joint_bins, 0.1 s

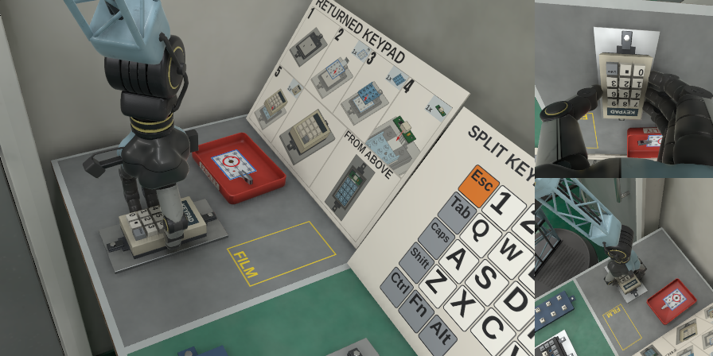R joints 19 36 22 119 -26 30 -41, 627 -8 40, 1 1 -100, 46 89 1, 70, tips 0 -47 175, 30 46 178, 0 46 178, -30 46 178. Torso joints 474. Camera 178 -491 661, 65 42 -64, 57 -82 5

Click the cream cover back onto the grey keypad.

128 128 128 128 128 128 128 116 128 103 134 128 142 130 128 143 130 128 142 130 128
